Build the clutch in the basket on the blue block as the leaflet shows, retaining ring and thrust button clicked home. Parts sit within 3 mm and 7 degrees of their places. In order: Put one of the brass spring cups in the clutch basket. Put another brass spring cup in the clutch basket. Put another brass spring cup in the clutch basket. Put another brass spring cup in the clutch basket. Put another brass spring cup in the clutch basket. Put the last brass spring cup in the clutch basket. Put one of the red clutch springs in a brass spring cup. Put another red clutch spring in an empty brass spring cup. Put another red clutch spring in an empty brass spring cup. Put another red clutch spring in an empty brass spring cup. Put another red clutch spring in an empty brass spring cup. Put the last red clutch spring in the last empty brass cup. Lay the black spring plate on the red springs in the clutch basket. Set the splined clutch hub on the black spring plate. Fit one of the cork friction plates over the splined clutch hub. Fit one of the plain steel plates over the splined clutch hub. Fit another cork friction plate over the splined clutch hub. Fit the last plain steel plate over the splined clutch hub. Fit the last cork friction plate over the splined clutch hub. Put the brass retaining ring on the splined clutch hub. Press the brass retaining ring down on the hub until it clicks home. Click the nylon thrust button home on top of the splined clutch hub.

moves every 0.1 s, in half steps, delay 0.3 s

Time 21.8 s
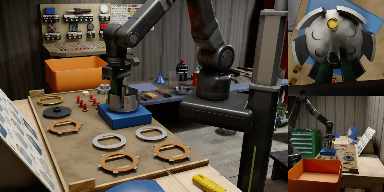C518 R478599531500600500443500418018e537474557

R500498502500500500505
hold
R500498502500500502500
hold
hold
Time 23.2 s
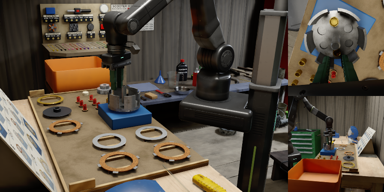C518 R478587532500600500444500417023e544470562

R504548602500484500500
R505556599500484500500
R504562593502484500500
R503564587502484500500
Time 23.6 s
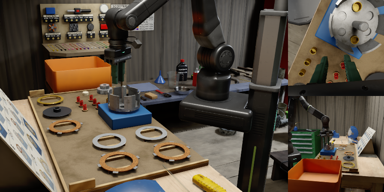C518 R478588547500600500451500413030e545468569

R503556571500488500500
R503540553500492502500
R504520528
R504506509502498500500
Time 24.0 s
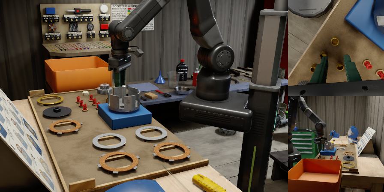C518 R479601567500600500462500407030e537470573

hold
hold
hold
hold
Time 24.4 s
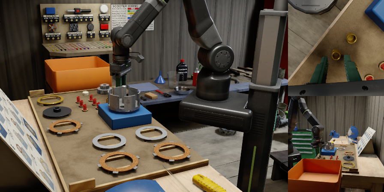C518 R479607574500600500466500406030e532472575

hold
R502498500
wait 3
R502512502
R504522501
R504524501
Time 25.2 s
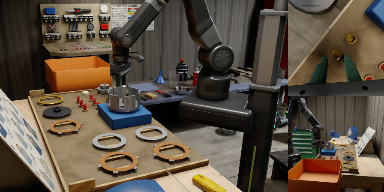C518 R479606574500600500466500406030e532472574

R502520500
R500518500
R500512502
R502506502
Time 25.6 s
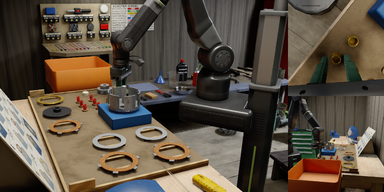C518 R479611574500600500466500406030e530474573

hold
hold
R500498502500500500485
hold
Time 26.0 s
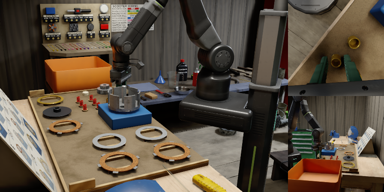C518 R479613574500600500466500406030e527475573

hold
hold
hold
hold
R502478500498498502496
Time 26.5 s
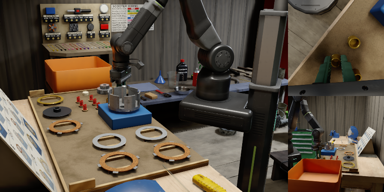C518 R479613574501600500466501406019e527475573

R503456497498496502490
R502438481500486500500
R499430459500474500500
R499430439500468500500
R498434427500466500500
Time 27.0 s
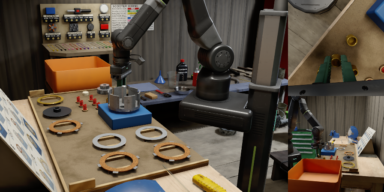C518 R480607573500600500468500405018e531473574

R499440418500464498500
R498444415500464498500
R497450413500464500500
R497454411498464500500
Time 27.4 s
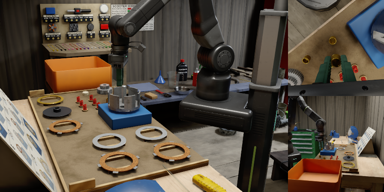C518 R479593559499600500492500400018e542468573

R496460407498464500500
R496470407500464500500
R499486418500470500500
R498502435498476498500
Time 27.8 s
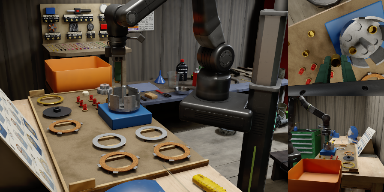C518 R478582540500600500519500402018e547468568

R498518462498482498500
R499528484500490500500
R502520498
R502508502
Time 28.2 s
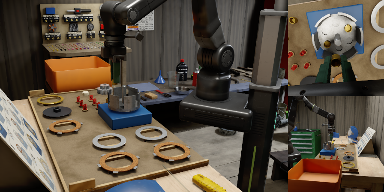C518 R477580523500600500540500408018e545470561

R502500502498500500500
R500498502
hold
hold
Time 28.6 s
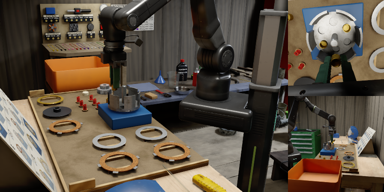C518 R477584522500600500542500409018e543471558

hold
R502520502
R502540502
R500548502
R500546502
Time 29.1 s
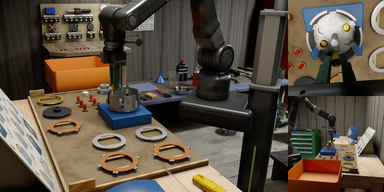C518 R477584522500600500542500409018e543471559

R500538502
R502532502
R503524503
R502518502
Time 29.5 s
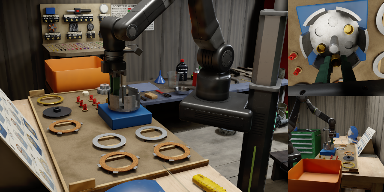C518 R477593522500600500542500409018e539474555

R500508502
hold
hold
hold
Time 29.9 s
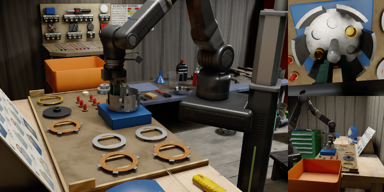C518 R477599522500600500542500409018e536476553

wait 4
R500498502500500500510
R500498502500500500505
hold
hold
hold
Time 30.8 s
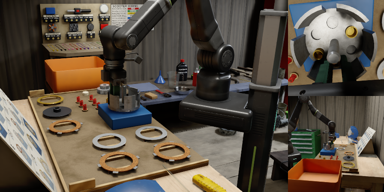C518 R477600522500600500542500409022e536476553

hold
hold
hold
hold
hold
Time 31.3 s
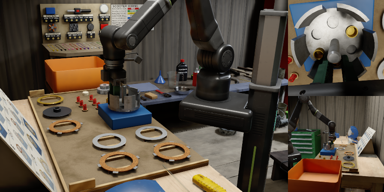C518 R477600522500600500542500409023e536476553

R502500502
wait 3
R500478502
R500452502
R503428503
R502420508500500500508
R497432523
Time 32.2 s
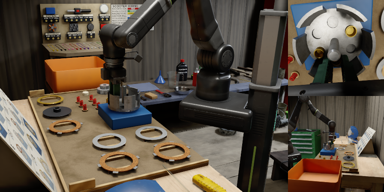C518 R477597522500600500542500409023e537476553

R491458543
R486488567
R482512586
R482532594
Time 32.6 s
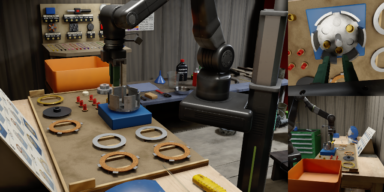C518 R476582526500600500542500409029e544471560

R481544592
R482554588
R484560585
R485564581
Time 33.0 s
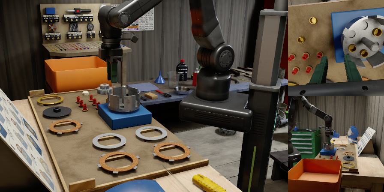C518 R472586544501600499542499409031e542470566

R485562573
R488554558
R492540541
R498522521
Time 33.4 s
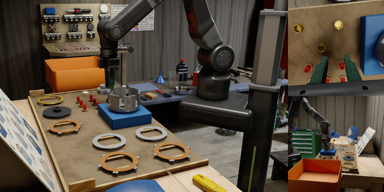C518 R468599561501600499542499409031e533473570

R502506508
hold
hold
R500510502
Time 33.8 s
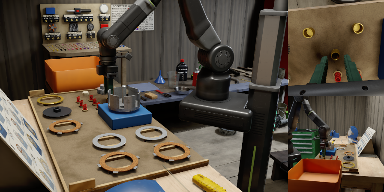C518 R467607568501600500542499409031e525476571

R498522502
R498524502
R500520502
R502516502
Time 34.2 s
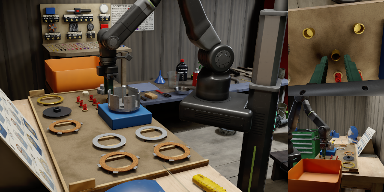C518 R467608568500600500542500409031e525477571

R502512500
R502506500
hold
hold
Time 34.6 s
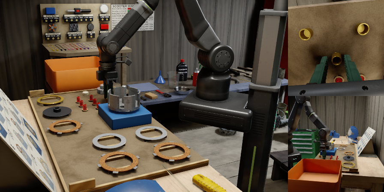C518 R466613569500600500542500409031e521479570

R502498502500500502484
hold
hold
hold
hold
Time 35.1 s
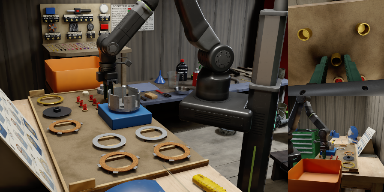C518 R466613568500600500542500409031e521480570

hold
R502498502500500500496
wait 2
R502478502
R504456499500500500490
R512434489
R519422475
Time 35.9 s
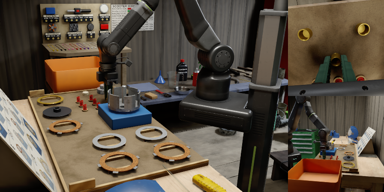C518 R466613568500600500542500409019e521479570

R530422459
R541432446
R548444436
R550452430
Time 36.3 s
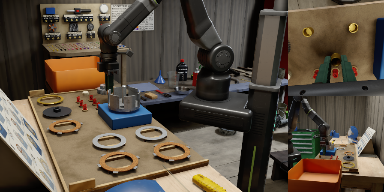C518 R468601566500600500542500409018e531473572

R553462425
R555470424
R555480424
R552490427
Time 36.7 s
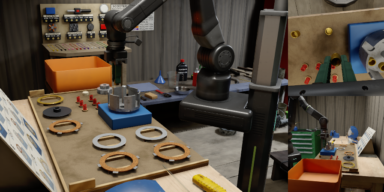C518 R477588552499600501542501409018e545468570

R542498440
R531504456
R516504480
R505502495
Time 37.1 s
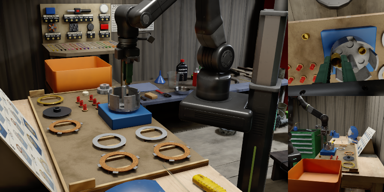C518 R489583536499600501542501409018e553466568

hold
hold
hold
R503518503
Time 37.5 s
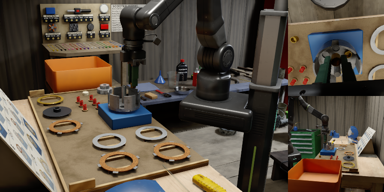C518 R493584530500600500542500409018e554466566

R503540503
R500548502
R500546500
R500540502
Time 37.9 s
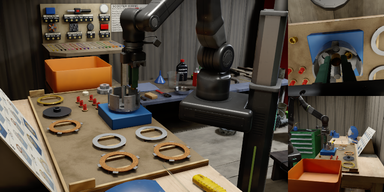C518 R493587530500600500542500409018e553466565

R500532502
R500524502
R500516502
R502510502
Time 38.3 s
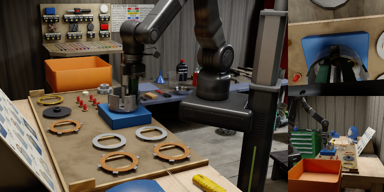C518 R493597530500600500542500409018e548469560

hold
hold
R500498502
hold
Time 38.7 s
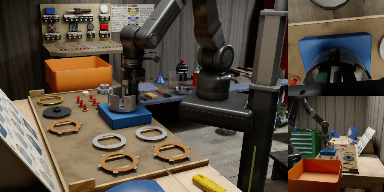C518 R493600530500600500542500409018e546471558

hold
hold
R498498502
hold
hold
R500500502500500500510
R500500502500500500505
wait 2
R500498502
hold
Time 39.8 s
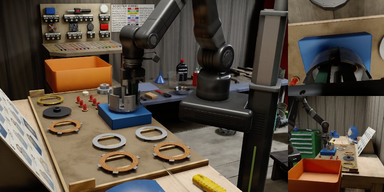C518 R493600530501600500542500409018e546471558

hold
hold
R500478502
R500452502500500500507
R501430504498498500500
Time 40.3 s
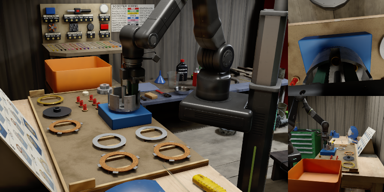C518 R493600530500600500542500409023e546471558

R500424508500494500500
R495438526500490500500
R489462545500486500500
R484494567500482500500
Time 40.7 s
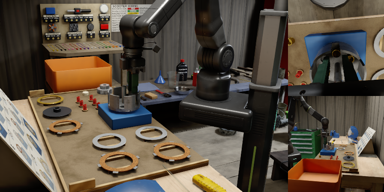C518 R492589530500600500543500410023e551468563

R480522584500478500500
R478546589500476500500
R479562582500476502500
R481574572502476502500
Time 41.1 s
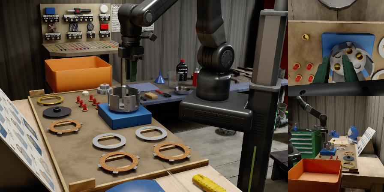C518 R490583541500600500553500415027e555465570

R485578563502478500500
R490568547500482500500
R495552532500486502500
R499526515500492502500
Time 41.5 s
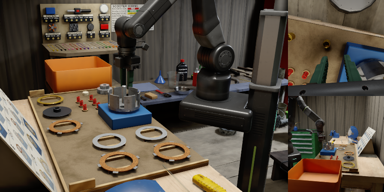C518 R485597558500600500568500426030e546467571

hold
R502500502
hold
hold
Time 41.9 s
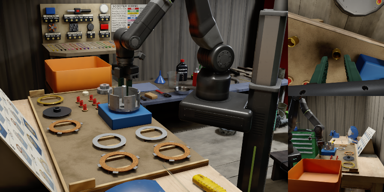C518 R484607563500600500574500432030e536471570

R504510501
R505520503
R503524503
R502522502
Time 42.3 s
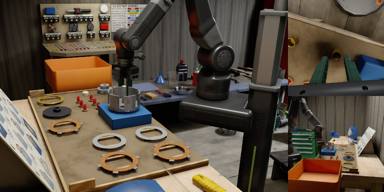C518 R484607563500600500574500432030e536471570

R502516502
R502512502
R500506502
hold
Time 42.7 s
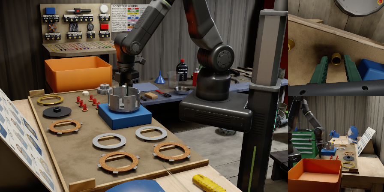C518 R484612563500600500574500432030e532473568

hold
R502498502500500500485
hold
hold
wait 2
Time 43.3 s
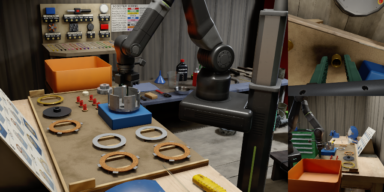C518 R484613563500600500574500432030e531474567

hold
hold
R502500502500500500496
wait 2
R500474500500498500500
R502448498500494500490
R503422485500484500500
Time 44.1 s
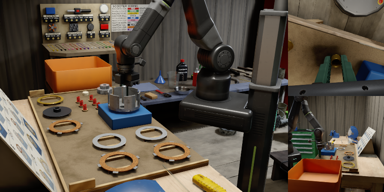C518 R484613563500600500574500432019e531474567

R501408467500474500500
R501406447500468500500
R501416430500468500500
R500428416500468500500
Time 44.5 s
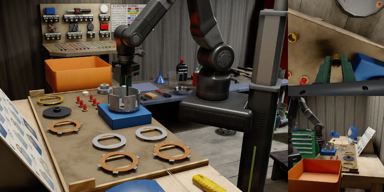C518 R484601561500600500579500439018e539470570

R500440408500468500500
R499452402500468500500
R501464400498468498500
R499486404498470498500
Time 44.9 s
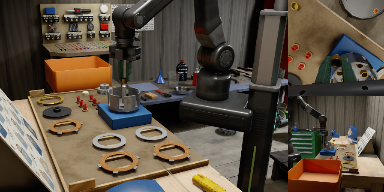C518 R484584545500600501591501460018e550466571

R500508416498474500500
R500528443498478500500
R500536471498484500500
R500526492498492500500
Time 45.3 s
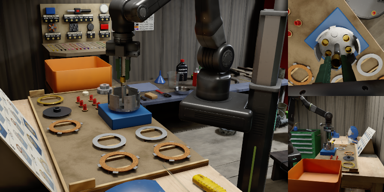C518 R484578524500600501598500481018e551467564

hold
R503500503500500500500
hold
hold
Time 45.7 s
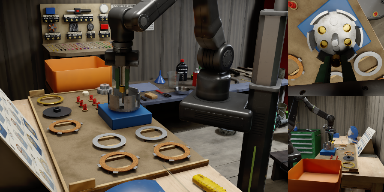C518 R484584517500600500600500491018e547470558

R500498502
R500510502
R500528502
R500544502
R500548502
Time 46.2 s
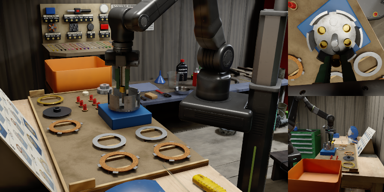C518 R484584517500600500600500491018e547470558

R500542502
R500536502
R502528502
R502520502
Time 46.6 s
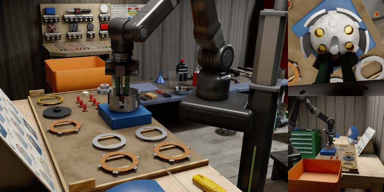C518 R484594517500600500600500491018e544473554

R500512502
hold
hold
hold
